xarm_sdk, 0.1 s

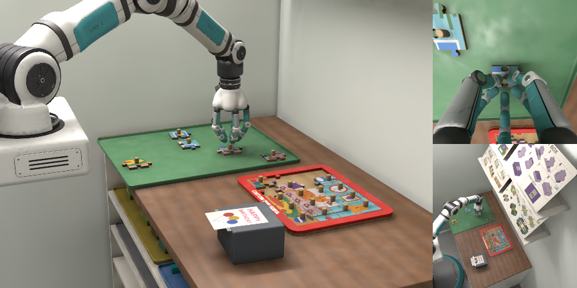R 644 359 812, 0 0 -100, 55 -83 0, 24, tips 0 -20 147, 19 -6 147, 11 16 147, -12 16 147, -19 -6 146. Base. Camera -10 -1254 1423, 33 88 -34, 93 -36 0
arm.set_servo_cartesian([643.8, 358.6, 811.8, 179.8, 0.1, 33.7])
arm.set_gripper_position(127)
arm.move_thumb(0.0, -19.7, 146.6)
arm.move_index(19.0, -6.2, 146.8)
arm.move_middle(11.4, 15.8, 146.7)
arm.move_ring(-11.8, 16.3, 146.6)
arm.move_little(-18.6, -5.8, 146.3)
base.move(0.0, 0.0, 0.0)

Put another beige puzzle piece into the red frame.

arm.set_servo_cartesian([643.9, 358.7, 794.6, 179.8, 0.1, 33.7])
arm.set_gripper_position(87)
arm.move_thumb(0.0, -15.2, 146.6)
arm.move_index(14.5, -4.7, 146.8)
arm.move_middle(8.9, 12.3, 146.7)
arm.move_ring(-9.3, 12.8, 146.6)
arm.move_little(-15.1, -4.8, 146.2)
base.move(0.0, 0.1, 0.0)
